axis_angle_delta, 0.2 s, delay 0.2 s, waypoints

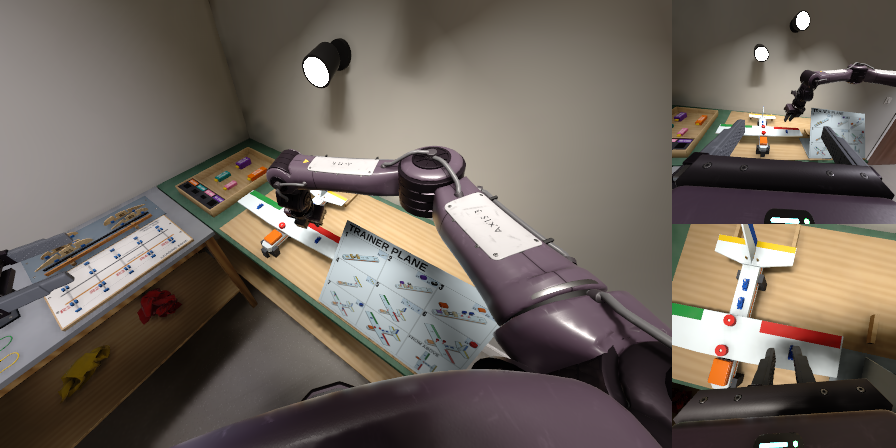R 627 -58 180, 36 -22 -91, -53 -85 0, 24. L 449 399 402, 48 -88 -7, -87 -48 11, 110. Base. Head -14 49. Camera 132 -14 736, 64 -16 -76, -24 -97 0

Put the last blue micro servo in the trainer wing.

right position: -0.6 -1.0 2.0; rotation: 0.12 0.28 0.95 3.5
left position: 0.0 -0.1 0.0; rotation: 0.82 -0.55 0.13 0.1
base: 0.0 -0.1 0.0
head: -0.3 0.0
